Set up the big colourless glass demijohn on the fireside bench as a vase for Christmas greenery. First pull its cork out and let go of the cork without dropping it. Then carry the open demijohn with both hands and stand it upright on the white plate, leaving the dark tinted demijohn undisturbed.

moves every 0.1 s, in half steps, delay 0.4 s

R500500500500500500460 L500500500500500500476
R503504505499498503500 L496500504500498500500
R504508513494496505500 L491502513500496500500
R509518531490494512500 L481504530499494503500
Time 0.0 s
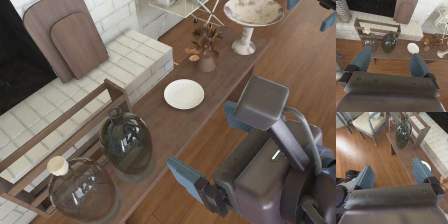C552 R584581387424549457445488583094e694545448 L510562290438544565571497570094e534607202

R514524551488496521500 L472508543500490504500
R518532563487498527500 L465510555498488505500
R517538565485500532500e560630508 L462514566499488507500
R510542555485502532500e547650501 L458518568503488510500
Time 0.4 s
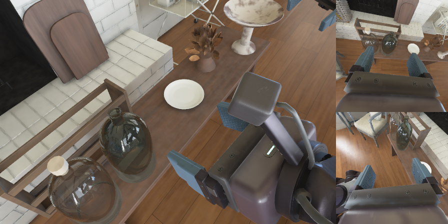C552 R585582390423544453443488582076e697552450 L508563293436544563569498572070e533604203

R494542528488500529500e517638507 L462520562504490509500
R480538501490498525500e484612508 L469518554504492509500
R472538485491496522500e470600508 L470518547504494509500
R463544476488496521500e454602507 L468522547506494508500
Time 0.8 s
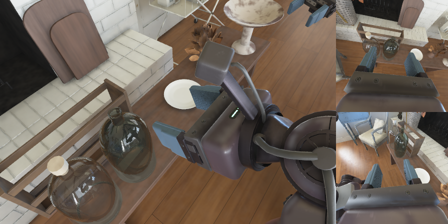C552 R588590402416522450446485583054e709579452 L500566306429540557563501578070e527593206

R453544465491496522500e437600507 L465524551507496510500
R444544452491498522500e423602503 L461530551508496512500
R437548442491500522500 L450538552509498513500
R431550434490502521500 L444544553511500517500
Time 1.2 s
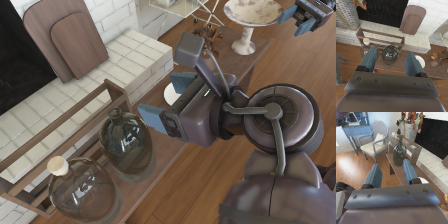C552 R583598400415503447447483583054e703602453 L493569316423534554558502581070e524583209

R427550427489504519500 L437552543511502517500
R427548425491506518500 L433554531512506519500
R427544422493506513500 L429554515513512518500
R425540421496506509500 L426554499513516516500
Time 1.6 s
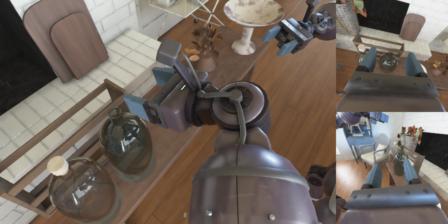C552 R570607389416486447450480584054e685623453 L483577327419523555557502582070e520573215

R424534420496506504500 L426550481512522514500
R422532420498506501500 L427544470510526515500e512558470
R422524420501506497500 L428540463505530511500e516580465
R419520420502504495500 L428538458501530506500
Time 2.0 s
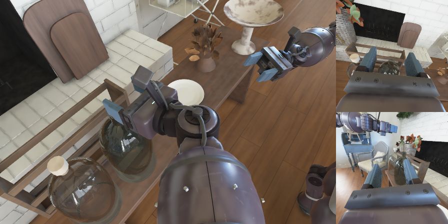C552 R555616372417474451455479587054e662637447 L469587331422508562562503578070e519569218

R419516420504502494500 L427538461497532504500
R417512419505502493500 L426540463494532501500
R418508420506500490500 L427538465492532497500
R418506420506498490500 L430536463493532495500
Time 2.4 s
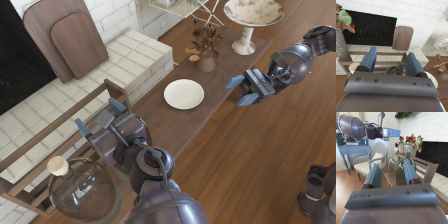C552 R539621355415474454458480589054e637640440 L454596325435499576576505565070e521584212

R416504421505496488500 L436536462495534494500
R414506422504496487500 L445542461495534494500
R412504423504494487500 L456554462495534494500
R413504425504492487500 L469564464492532493500
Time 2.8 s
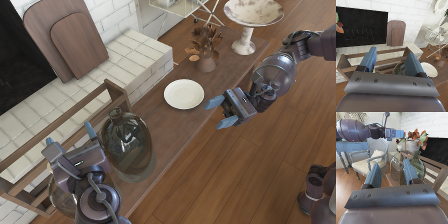C552 R522623338414481453457478588054e614636429 L438603317454504589589506546070e522606215

R415502429504492487500 L481570471491530491500
R424500433504494487500 L491566478492526493500
R444498450503494487500 L499550485493518495500
R462498470 L502530490496510496500
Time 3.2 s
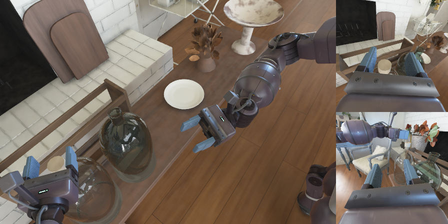C552 R504624322415490448451479585054e595628415 L429614309476509597597504523070e517616225

R484498490500498496500 L503512496
R495498498
L500500500498500501500
L500500500
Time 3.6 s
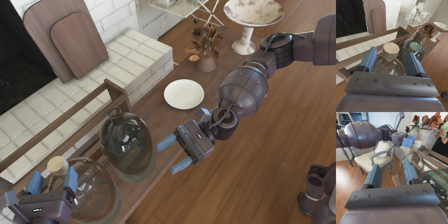C552 R492624310417497445446480582054e585620404 L427624305490514599600500510070e514617231

L500502500
R500500500 L498510501
L496518504
L493530513
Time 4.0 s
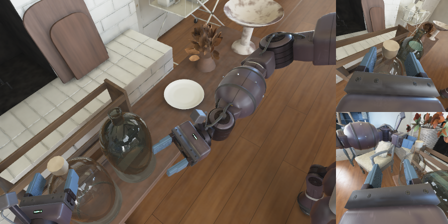C552 R491624310417498444446481582054e584619403 L428625305491515598600500509070e514617231

L494536523500500500486
L495534534
L495526538
L496516533
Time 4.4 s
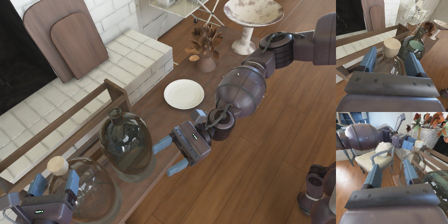C552 R491624310417498444446481582054e584619403 L427629306491515598600500509070e514619234

L497508521
L498502510
hold
hold
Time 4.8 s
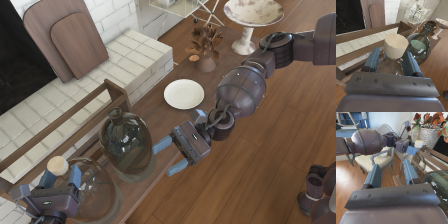C552 R491624310417498444446481582054e584619403 L426634313491515598600500509056e512622240

L502502499500500500460
L502500499500500500460
L500500500500500500460
hold
L500502500500500500460
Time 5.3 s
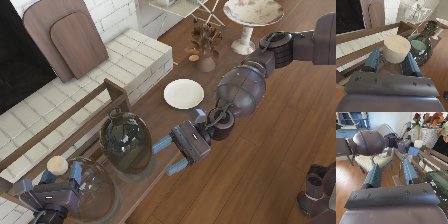C552 R491624310417498444446481582054e584619403 L426635314491515598600500509056e512623241

L500504500499500498490
L500504500499500498490
L500504500499500498490
hold
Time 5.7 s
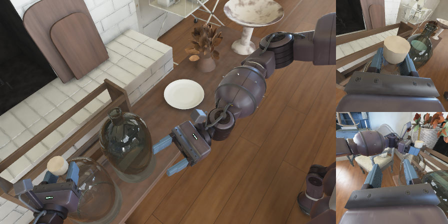C552 R491624310417498444446481582054e584619403 L426634314491515598600501509042e512623241

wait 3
L502496499
L505490497
L516488487
L531488478
L550488466
L566488462
L573490463
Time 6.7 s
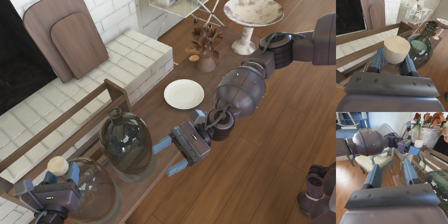C552 R491624310417498444446481582054e584619403 L427634314490515598600501510042e513623238

L572492470
L562494480502502504500
L550496488503500505500e532500462
L547492499502500513500e532500466
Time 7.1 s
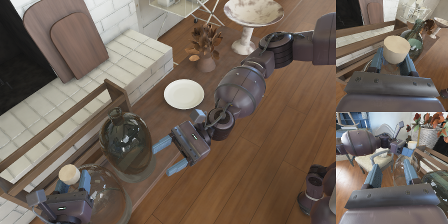C552 R491624310417498444446481582054e584619403 L439634307491516598600500510042e521622223

R503500501 L553490503500500518500
L561486505497502521500
L567488504498502523500
L570490505499502525500
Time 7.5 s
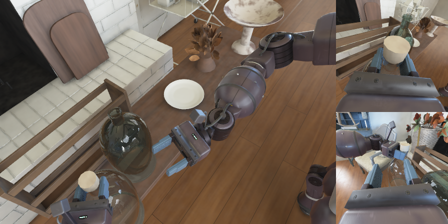C552 R491624310417498444446481582054e584619403 L450634304490515598599504510042e529622213

L570494505499502525500
L565496505499502525500
L561498505500502522500
L547500504501500520500
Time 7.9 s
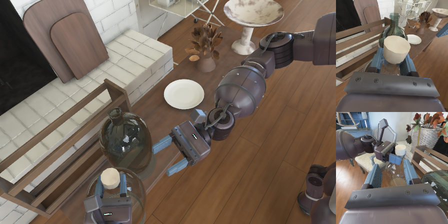C552 R491624310417498444446481582054e584619403 L463633305488515598598520509042e538623206

L530498503500500513500
L513496500
L504496500500502509500
hold
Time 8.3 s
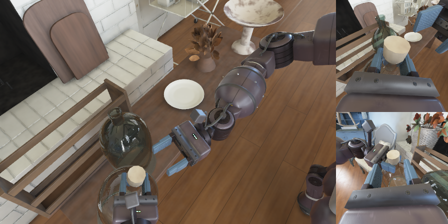C552 R491624310417498444446481582054e584619403 L475633306486514598594533509042e545625201

L500494500500500509500
L502494499
L502494499500500509500
R502498499
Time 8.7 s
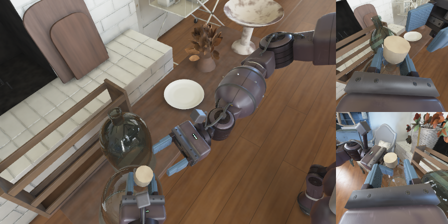C552 R491624310417498444446481582054e584619403 L477634307486514598593536508042e546626201

hold
hold
hold
hold
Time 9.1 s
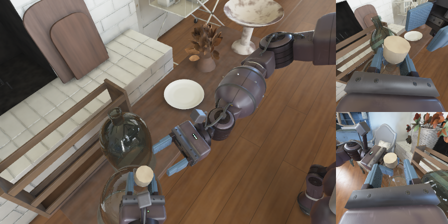C552 R491624310417498444446481582054e584619403 L477634307486514598592537508042e547627201

Re507516496
Re510526493
R498500496
R493500490 L502496499
R484502481 L502498499
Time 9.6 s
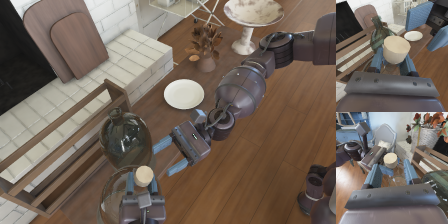C552 R491624310417498444446481582054e584620403 L477634307486514598593537508042e547626201

R473500473499500498500 L502500499
R462498470 L500498500
R460496469501500497500
R467496474
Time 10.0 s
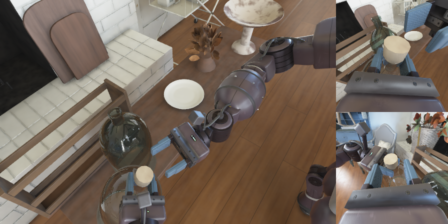C552 R489624308417498444446481582054e584622400 L477634307486514598593537508042e547627201

R475496481
R487498491
R496498496 L501496502
R500498500
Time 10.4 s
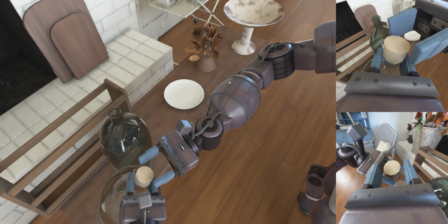C552 R481624302417500444445481582054e580620390 L477634307486514598593537508042e547627201

R502498499500502500460
R500498500500502500460
R500498500500500500460 L500496500
hold
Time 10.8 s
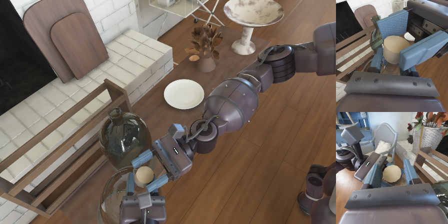C552 R480624301417500444445482582054e579620387 L477634307486514598592537508042e547627201

R503498501500500500460
R503498501500500500490
R501498502500500500490
R501496502500500500490
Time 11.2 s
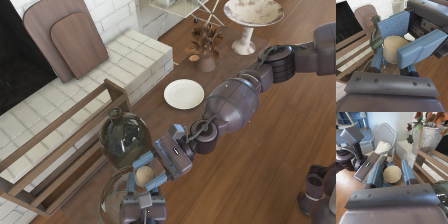C552 R479624301417500445445482582041e579619387 L477634307486514598593537508042e547627201

R503494501 L500498500
R504490500
R507484501 L499500498
R509476500
R511470499
R509480500
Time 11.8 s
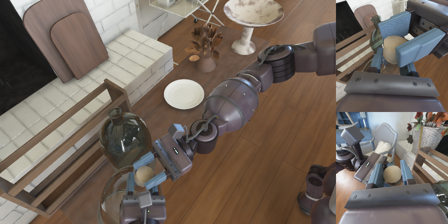C552 R479624301417500445446482582041e579619388 L477634307486514598592537508042e547627201

R510476502 L498498501
R510472502
R507478501
R505486497 L500496500
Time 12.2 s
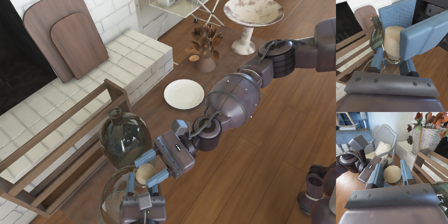C552 R481619301417500445446482582041e578615390 L477634307486513598593536508042e547628202

R504494498
hold
hold
R502498504
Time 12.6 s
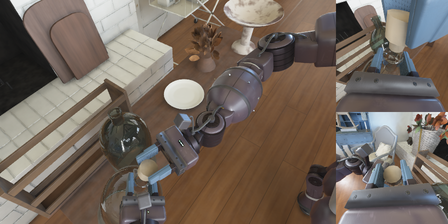C552 R483615301417500445445482582041e578612392 L477634306486513598593537508042e547628202

R511500513499502498500
R525502528499506498500
R546508551500510496500e522506561
R561514572498514492500e534512581
R565526590497516490500 L501496502
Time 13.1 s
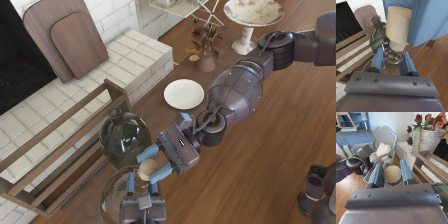C552 R484615302416500445446482582041e578611394 L477634307486513598593537508042e547628202

R560536597497518490500
R551546602497518490500
R544554601497518490500
R535562601498518492500
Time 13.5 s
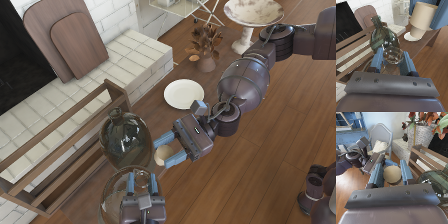C552 R495618315412504453453486587041e584613409 L477634307486513598593537508042e547628201

R528570600498518492500
R522576598497518490500
R518578594497518490500
R512582590497518490500
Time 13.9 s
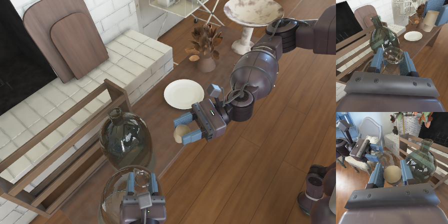C552 R504629336407509464463490593041e597620424 L477634307486513598593537508042e547627201

R508588588497520490500
R506592584498520492500
R502594580498518492500
R498598572497518490500
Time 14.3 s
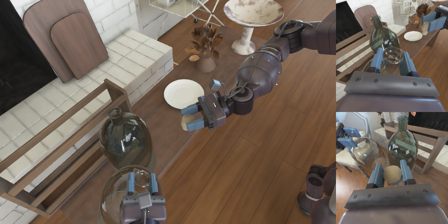C552 R508645356404515476475494597041e609628431 L477634307486513598593537508042e547627201

R496602567497518490500
R496608560497518490500
R495610552497518490500
R492608542497518490500
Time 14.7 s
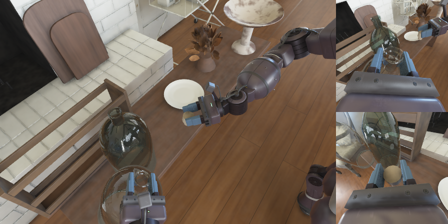C552 R508665372403521489488497599041e618637432 L477634307486513598593537508042e547627201

R491602531498516492500
R495582521497512495500e496532457
R498558510498508496500
R499534503
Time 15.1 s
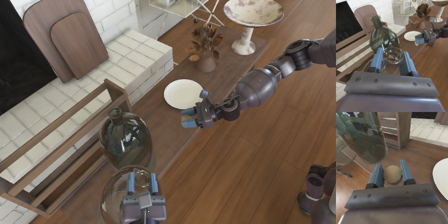C552 R506687383404528500500499600041e622647425 L477634307486513598593537508042e547627201

R502522499500502500530
hold
hold
hold
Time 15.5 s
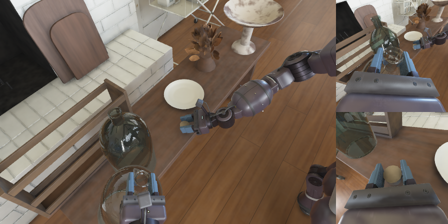C552 R506701386405531506506500600041e622652417 L477634307486513598593537508042e547627201

hold
hold
hold
R500498500
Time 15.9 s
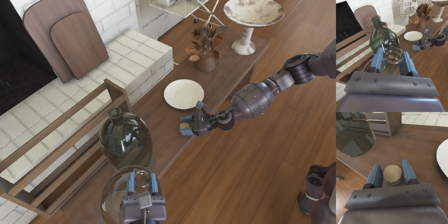C552 R506702386405531506507500600063e622653417 L477634307486513598593537508042e547627201

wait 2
R509488496500498500500
R519476488502496499500
R534456474502494499500
R545440460502492499500
R546434441503490501500
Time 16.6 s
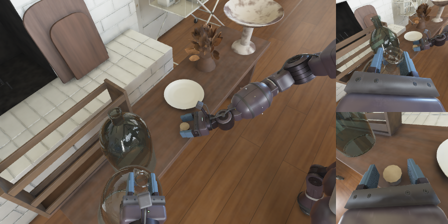C552 R506702386405531506506500600071e622653417 L477634307486513598593537508042e547627201

R540438424503490501500
R531446406503490501500
R520452401502490499500
R507462394502488499500
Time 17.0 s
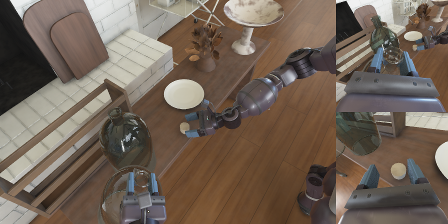C552 R513692379405531502502499600071e626649425 L477634307486513598593537508042e547627201

R496470390503488501500
R486480391503488501500
R478484393503490501500
R465486394503490501500
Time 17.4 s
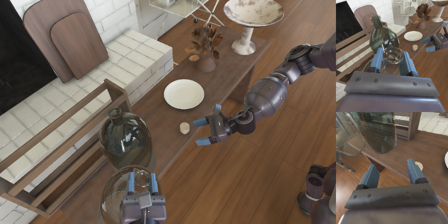C552 R519681361405531496495497600071e621648422 L477634307486513598593537508042e547627201

R459490395500490500500e438492426
R449494403502488499500
R441496409502488499500
R433496420503490501500
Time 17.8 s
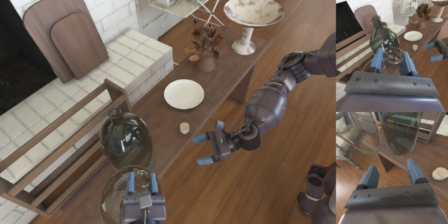C552 R515677338405531489487495599071e610650409 L477634307486513598593537508042e547627201

R432498431503492501500
R447500453500494500500
R464498473500494500500
R482498491
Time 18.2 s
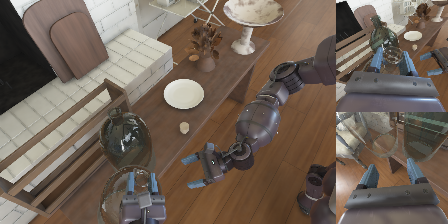C552 R504676318407531482479494598071e598646392 L477634307486513598593537508042e547627201

hold
hold
hold
R501500502
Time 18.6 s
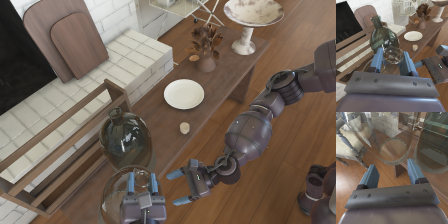C552 R494676309407531478475493597071e592642383 L477634307486513598593537508042e547627201

hold
hold
R498500501
hold
R500500500
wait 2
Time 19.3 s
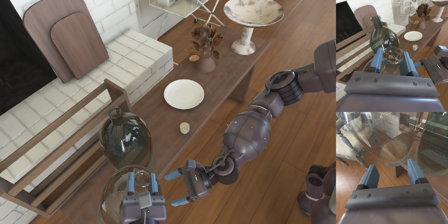C552 R494676309408531478475493596071e592643383 L477634307486513598593537508042e547627201

R495496498
R487494497
R479490493
R473488491
R475488490
R482490496
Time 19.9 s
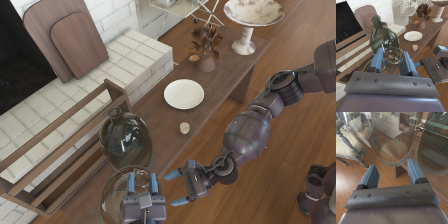C552 R493676309407531478475493596071e592642382 L477634307486513598593537508042e547627201

R491494496 L502498499501500502500
R493494499 L502496499503500496500
R496490497 L504490500503500492500
R500478500499500498500 L506482504502502490500
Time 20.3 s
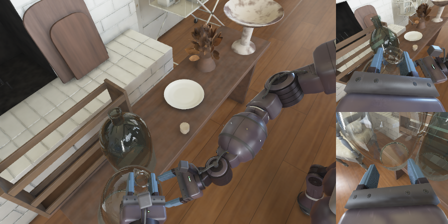C552 R488674308407531478475493596071e589639378 L477634307486513598593537508042e547627201

R509462504499502494500 L511470504501502488500
R519450506501502488500 L515462504504502485500
R530448505503502483500 L518462504503502479500
R535448507501502479500 L520466508503502474500
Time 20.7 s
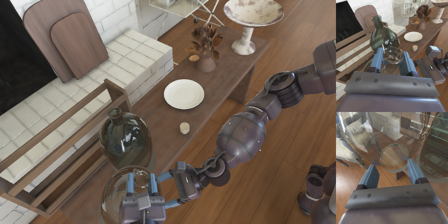C552 R487673307408531477474493596071e588638379 L476634306485513598594534509042e547627201

R539456507499500476500 L521478507502502472500
R542470508501500475500 L521486507503502474500
R539480507503500474500 L519490506503502474500e493474495
R535484507502500477500 L516492505504500476500e493474495
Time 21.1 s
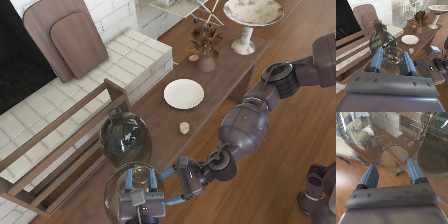C552 R492665308411541478474494596071e585631387 L478627307487513598597523509042e545620199

R528486506502500481500 L513490504504500480500e495484498
R518492504501502488500 L511492504503502487500
hold
hold
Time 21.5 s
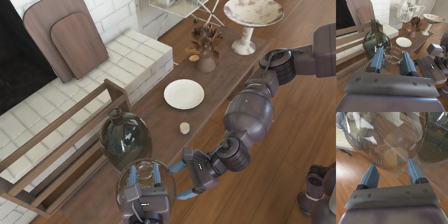C552 R501659310420556479473498596071e583625394 L481626308490515598599506509042e543615197

L503492501501500497500
hold
R501498502 L505492502
R505498506 L512492505
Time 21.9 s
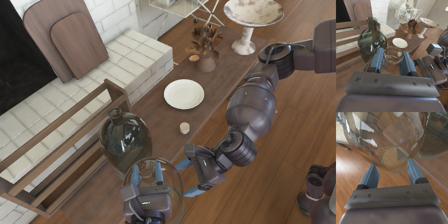C552 R504657310424561479474500596071e583623395 L482626309491514599600499509042e543614197

R513496512 L519492511
R526494521 L531488522
R538492532502502499500 L545484536502504495500
R553490547502506499500 L560480553503508496500
